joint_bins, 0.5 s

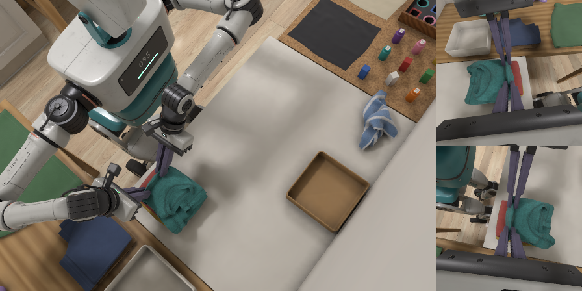R joints 88 92 -68 126 -61 92 -48, 309 -306 98, 3 37 -93, 100 -8 0, 7. L joints 109 0 -95 99 -74 48 4, 315 -223 99, -4 -57 -82, -100 7 0, 7. Torso joints 219. Base. Camera 692 -330 1065, -26 25 -93, 85 52 -10

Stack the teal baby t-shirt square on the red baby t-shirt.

127 141 128 141 128 121 136 10 124 128 129 130 129 128 119 10 128 128 128 128
